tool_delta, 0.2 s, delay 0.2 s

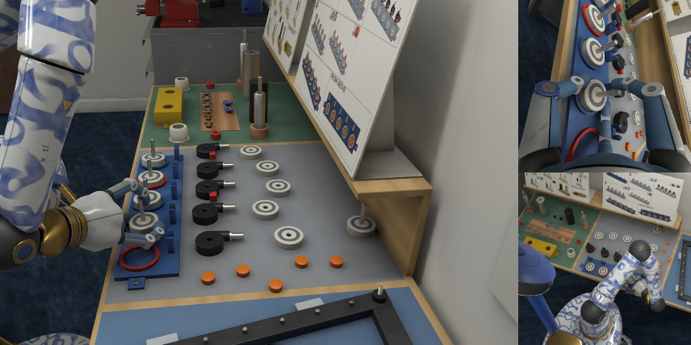R -193 439 641, 43 39 82, 85 -48 -22, 42, tips 0 -32 147, 17 10 143, -30 20 146. Base. Camera 479, 1 49 87, 100 -1 0

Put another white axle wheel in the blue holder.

R500500500500500500508t500496500i506503502m497501500
